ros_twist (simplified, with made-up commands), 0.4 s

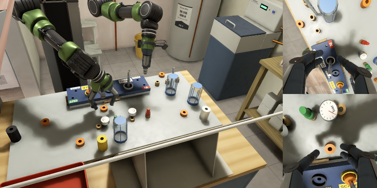R 528 165 50, 0 -1 -100, 0 -100 1, 52, tips 0 -35 146, 12 34 147, -12 34 147. L 449 374 161, -2 0 -100, 94 -35 -2, 34, tips 0 26 145, 12 -25 147, -12 -25 147. Base. Camera 1228 108 722, -72 23 -66, 27 96 5

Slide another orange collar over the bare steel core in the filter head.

right_twist: {linear: {x: 0.000, y: 0.001, z: 0.000}, angular: {x: 0.00, y: 0.00, z: 0.00}}
right_gripper: {position: 0.053}
right_thumb: {thumb_x: 0.000, thumb_y: 0.000, thumb_z: 0.000}
right_index: {index_x: 0.000, index_y: 0.000, index_z: 0.000}
right_middle: {middle_x: 0.000, middle_y: 0.000, middle_z: 0.000}
left_twist: {linear: {x: 0.049, y: 0.219, z: 0.006}, angular: {x: 0.00, y: -0.03, z: 0.18}}
left_gripper: {position: 0.035}
left_thumb: {thumb_x: 0.000, thumb_y: 0.000, thumb_z: 0.000}
left_index: {index_x: 0.000, index_y: 0.000, index_z: 0.000}
left_middle: {middle_x: 0.000, middle_y: 0.000, middle_z: 0.000}
cmd_vel: {linear: {x: 0.000, y: 0.000}, angular: {z: 0.000}}
